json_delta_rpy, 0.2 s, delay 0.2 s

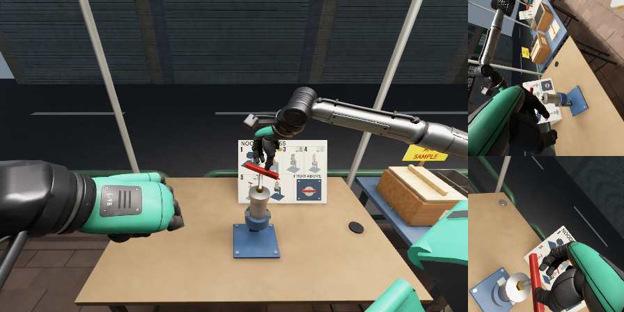R 462 -369 375, -1 -1 -100, 99 -17 -1, 27, tips 15 26 124, 24 68 126, 6 68 125, -10 40 66, -21 39 60. L 323 -50 434, 48 -14 -86, 27 96 -1, 11, tips 15 -28 124, 15 -65 125, 6 -43 74, -10 -40 66, -21 -39 60. Base. Head -30 31. Camera 78 -46 699, 74 -43 -52, -50 -86 0

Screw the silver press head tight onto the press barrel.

{"right": {"position": {"x": -0.6, "y": 0.4, "z": -0.4}, "rotation": {"roll": -0.3, "pitch": 0.0, "yaw": 21.1}}, "left": {"grip": 0.12}}
